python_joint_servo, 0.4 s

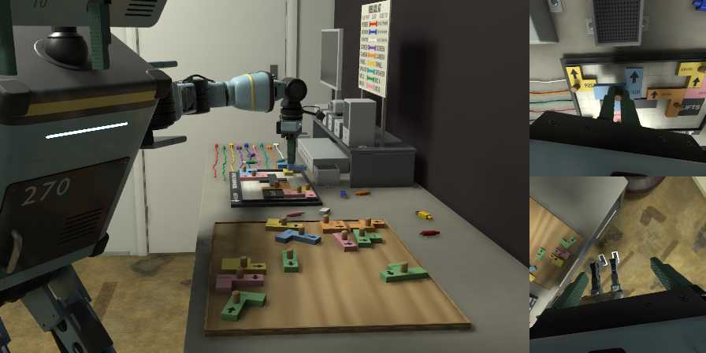R joints 13 146 47 97 144 -96 42, 411 -232 414, 0 0 -100, 0 -100 0, 110. L joints 127 121 -92 68 85 -92 -31, 87 816 76, 0 0 -100, 38 -93 0, 12. Torso joints 364. Base. Camera 950 -638 444, -53 81 -24, 83 55 0
right.servo_j([0.235, 2.542, 0.821, 1.685, 2.519, -1.678, 0.732])
right.gripper.move(0.110)
left.servo_j([2.217, 2.115, -1.612, 1.192, 1.487, -1.604, -0.534])
left.gripper.move(0.012)
torso.move(0.364)
base.move(0.000, 0.000, 0.000)

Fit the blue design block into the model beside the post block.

left.servo_j([2.221, 2.117, -1.628, 1.182, 1.489, -1.591, -0.544])
left.gripper.move(0.000)
